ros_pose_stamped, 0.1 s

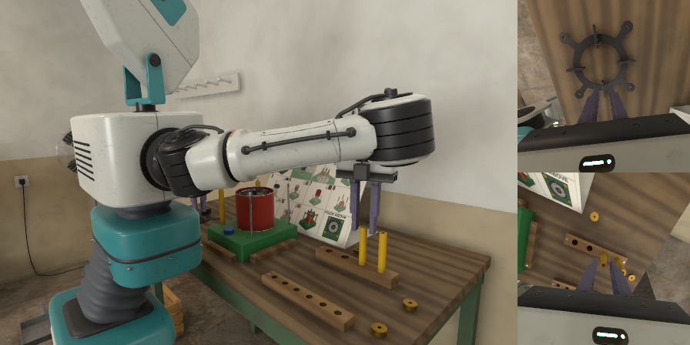R 454 -316 127, 0 0 -100, 25 -97 0, 31. L 348 313 54, 0 0 -100, 100 2 0, 24. Base. Camera -178 -694 398, 62 76 -18, 77 -64 -3
right_pose: {position: {x: 0.4545, y: -0.3158, z: 0.1269}, orientation: {x: -0.992, y: -0.127, z: 0.001, w: 0.002}}
right_gripper: {position: 0.0306}
left_pose: {position: {x: 0.3476, y: 0.3129, z: 0.0540}, orientation: {x: 0.701, y: 0.713, z: 0.000, w: 0.001}}
left_gripper: {position: 0.0237}
base: {forward: 0.0000, left: 0.0000, turn_left: 0.000}

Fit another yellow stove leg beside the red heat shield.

right_pose: {position: {x: 0.4550, y: -0.3150, z: 0.0839}, orientation: {x: -0.992, y: -0.127, z: -0.001, w: 0.002}}
base: {forward: -0.0001, left: 0.0000, turn_left: 0.000}
